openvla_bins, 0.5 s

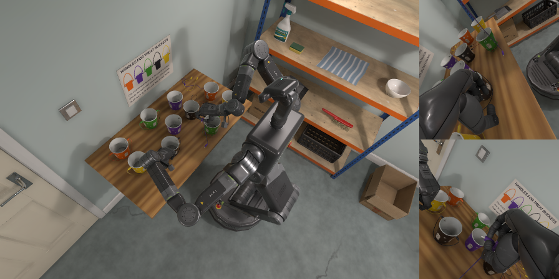R -44 -105 1268, -36 40 84, -89 -42 -18, 0, tips 18 36 106, 19 54 108, 6 45 62, -10 43 56, -22 42 51. L -216 124 1292, -2 54 84, -45 75 -49, 12, tips 17 -28 106, 17 -66 108, 7 -43 74, -10 -40 66, -21 -39 60. Base. Camera 2143, 7 -52 -85

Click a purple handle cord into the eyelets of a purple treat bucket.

107 131 151 128 128 128 1 128 128 128 128 128 128 128 128 128 128 128 128 128 128 128 128 128 128 128 128 128 31 128 128 128 128 128 128 128 128 128 128 128 128 128 128 128 128 128 128
